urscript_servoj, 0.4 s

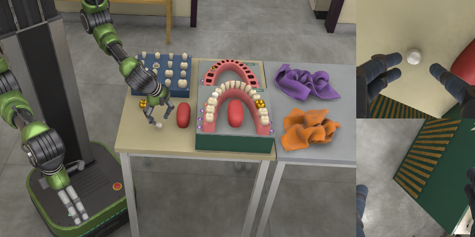R joints 0 15 88 0 -112 0, 617 -221 162, 53 0 -85, 85 0 53, 126, tips 0 -75 146, 12 74 147, -12 74 147. L joints -6 -17 103 -40 -81 -94, 366 263 42, 0 0 -100, 25 97 0, 37, tips 0 28 146, 12 -26 146, -12 -27 147. Torso joints 767. Base. Camera 1276 -369 1153, -55 44 -71, 62 79 1
servoj([0.0012, 0.2698, 1.5389, 0.0010, -1.9513, -0.0023]) # right
rq_move(0) # right
set_thumb([0.000, -0.075, 0.146]) # right
set_index([0.012, 0.074, 0.147]) # right
set_middle([-0.012, 0.074, 0.147]) # right
servoj([-0.0979, -0.2907, 1.7899, -0.7000, -1.4126, -1.6439]) # left
rq_move(181) # left
set_thumb([0.000, 0.028, 0.146]) # left
set_index([0.012, -0.026, 0.146]) # left
set_middle([-0.012, -0.027, 0.147]) # left
set_torso([0.767])
set_base([0.000, 0.000, 0.0000])

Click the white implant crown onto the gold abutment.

servoj([-0.0941, -0.2753, 1.6943, -0.7094, -1.3491, -1.5941]) # left
set_middle([-0.012, -0.027, 0.146]) # left
set_base([0.000, 0.000, 0.0002])
